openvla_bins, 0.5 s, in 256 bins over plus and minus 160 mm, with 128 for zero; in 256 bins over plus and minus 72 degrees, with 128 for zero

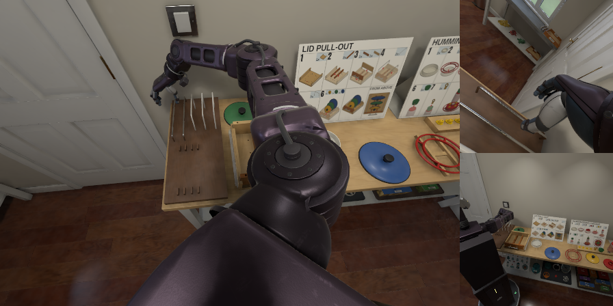R -233 -192 691, 0 51 86, -99 9 -5, 53, tips 13 6 105, 17 71 106, 3 73 106, -11 72 102, -23 78 91. Base. Head -56 59. Camera 618, 0 -51 -86

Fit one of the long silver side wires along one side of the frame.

128 128 128 128 128 128 54 128 140 128 128 117 128 128 118 128 128 119 128 127 117 128 128 128 128 128 128
